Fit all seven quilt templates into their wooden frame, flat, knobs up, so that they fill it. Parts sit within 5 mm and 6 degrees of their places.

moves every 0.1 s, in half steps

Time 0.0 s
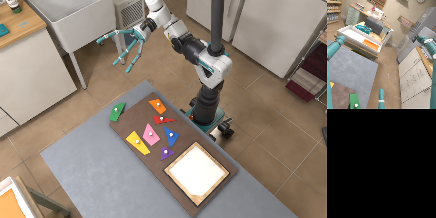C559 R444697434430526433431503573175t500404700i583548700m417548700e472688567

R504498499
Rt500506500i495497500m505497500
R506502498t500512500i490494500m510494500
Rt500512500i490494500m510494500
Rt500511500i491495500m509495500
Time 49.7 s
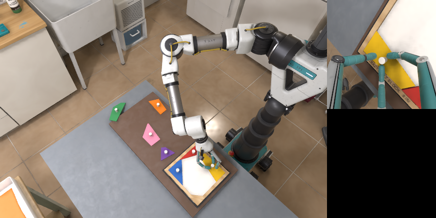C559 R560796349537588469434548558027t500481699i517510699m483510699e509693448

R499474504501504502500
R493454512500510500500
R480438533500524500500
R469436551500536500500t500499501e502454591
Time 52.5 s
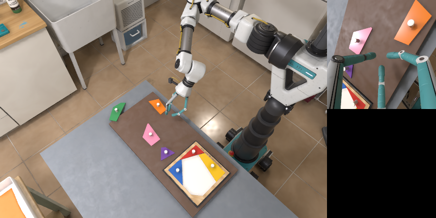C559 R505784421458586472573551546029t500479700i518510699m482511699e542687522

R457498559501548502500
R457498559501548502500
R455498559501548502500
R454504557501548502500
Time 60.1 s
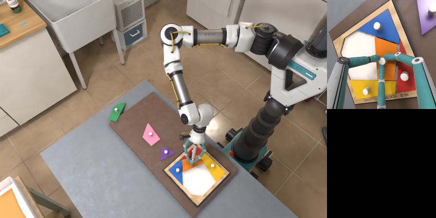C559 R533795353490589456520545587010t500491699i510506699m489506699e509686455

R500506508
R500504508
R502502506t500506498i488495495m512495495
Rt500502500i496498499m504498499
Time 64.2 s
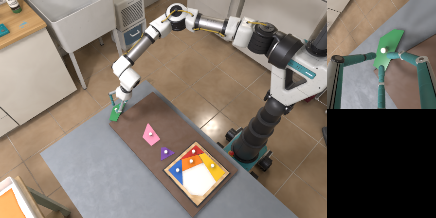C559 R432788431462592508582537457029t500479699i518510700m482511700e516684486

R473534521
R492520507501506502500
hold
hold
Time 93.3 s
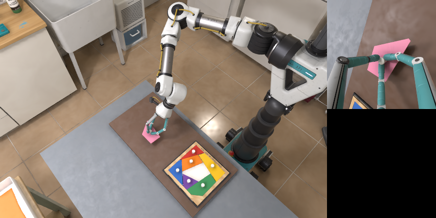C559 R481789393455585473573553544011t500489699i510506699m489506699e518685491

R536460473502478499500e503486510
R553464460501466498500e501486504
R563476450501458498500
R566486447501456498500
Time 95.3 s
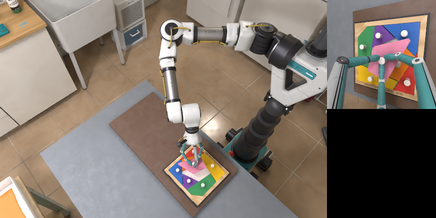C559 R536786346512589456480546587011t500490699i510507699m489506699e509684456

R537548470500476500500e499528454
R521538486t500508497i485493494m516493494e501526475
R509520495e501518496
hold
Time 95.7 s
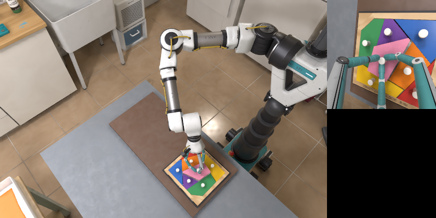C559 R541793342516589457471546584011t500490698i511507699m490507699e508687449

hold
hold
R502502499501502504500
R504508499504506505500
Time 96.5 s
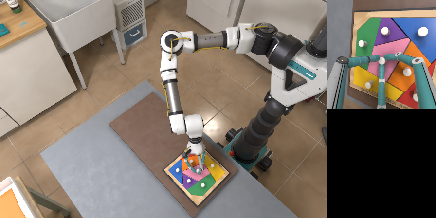C559 R541796342513590458472544585011t500490698i511507699m490507699e508688447

Rt500502500i496498499m504498499
Rt500499500i501500500m499500500
Ri501501500m499501500
Rt500498500i501501500m499501500
Rt500498500i502501500m498501500
Rt500494500i504503500m496503500
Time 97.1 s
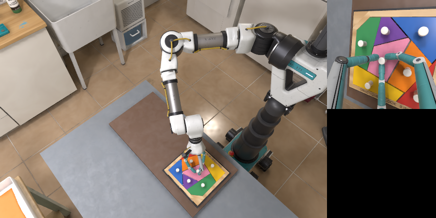C559 R541796342513590458472544585017t500486699i513508700m487508700e509688447

Rt500493500i505503500m495503500
R502496499m496502500
hold
R502486499
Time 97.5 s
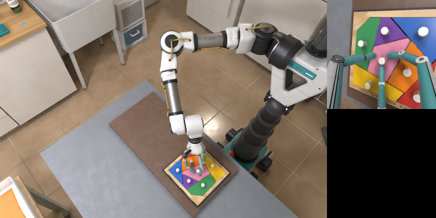C559 R541796342513590458472544585028t500480699i518511700m482511700e508688447

R504472501
R504444501t500499501
R505416503500502500500
R510398507500510500500t500494500i505502499m495502499
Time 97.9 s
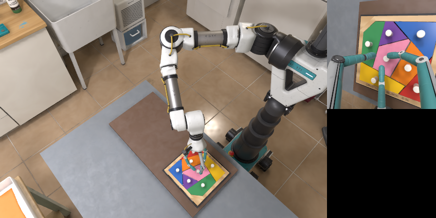C559 R541786342513590458473544586030t500479700i518511700m482511700e508684449

R515394516500522500500t500489500i510505500m490505500
R521402523500532500500t500484500i514508500m486508500e505440530
R522416527501538502500t500484500i514508500m486508500
R523432529502540501500
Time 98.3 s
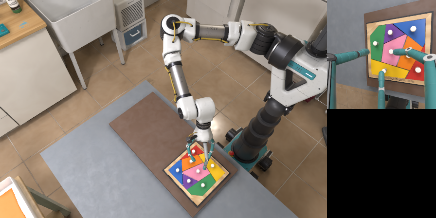C559 R543770346504590456490544589067t500460700i534520700m466520699e509674454

R523442529502540499500
R523450529502540499500
R523454529500538500500
R521464523500532500500
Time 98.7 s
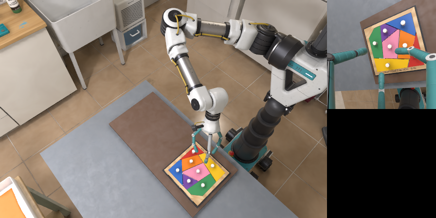C559 R546761351494590456511544589072t500457700i536521699m464521699e510668456

R515474516500524500500
R511484509
R506492505502506499500
R504496501
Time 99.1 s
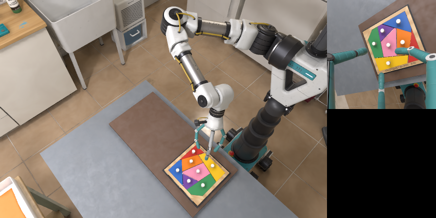C559 R547759353491590457519544588072t500457700i536521699m464521699e510666456

hold
hold
hold
hold
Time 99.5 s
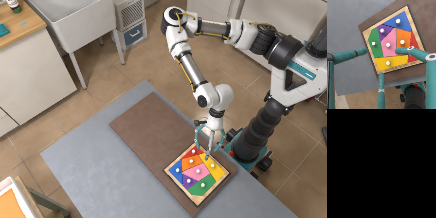C559 R547759353491590457519544588072t500457700i536521699m464521699e510666456

hold
hold
hold
hold
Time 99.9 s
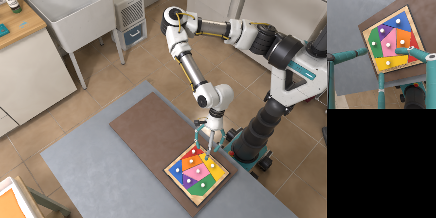C559 R547759353491590457519544588072t500457700i536521699m464521699e510666456

done
